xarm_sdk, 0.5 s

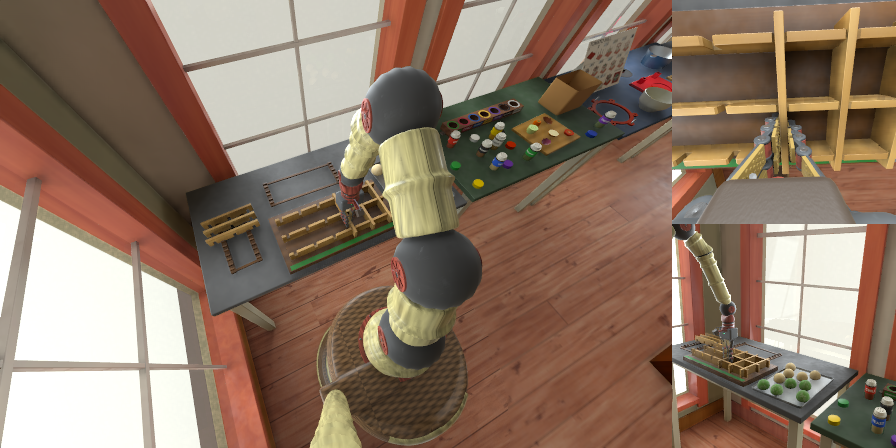R 499 -88 858, 0 0 -100, 5 -100 0, 9. Base. Camera 39 164 1726, 46 -20 -87, -39 -92 0
arm.set_servo_cartesian([498.8, -88.1, 858.1, 179.8, 0.3, 2.6])
arm.set_gripper_position(60)
base.move(0.0, 0.0, 0.0)

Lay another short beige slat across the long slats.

arm.set_servo_cartesian([498.3, -88.2, 855.3, 179.9, 0.1, 2.6])
arm.set_gripper_position(145)
